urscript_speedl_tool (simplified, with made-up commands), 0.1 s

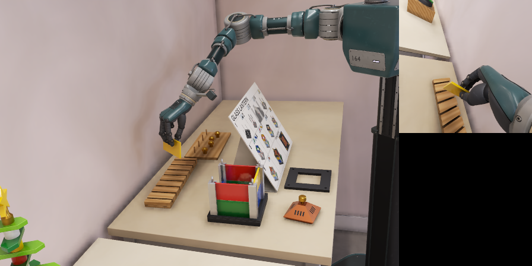R -135 524 1290, -14 99 -6, -84 -15 -52, 2, tips 15 37 125, 24 53 126, 6 55 126, -10 42 56, -22 41 51. Base. Camera 714, -3 36 93, 100 9 0

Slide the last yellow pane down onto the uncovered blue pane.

speedl(in_tool([0.223, -0.015, -0.024, -0.18, -0.24, 1.03]), a=5)
rq_move(254)
set_thumb([0.000, 0.000, 0.000])
set_index([0.000, 0.000, 0.000])
set_middle([0.000, 0.000, 0.000])
set_ring([0.000, 0.000, 0.000])
set_little([0.000, 0.000, 0.000])
set_base([0.000, 0.000, 0.00])
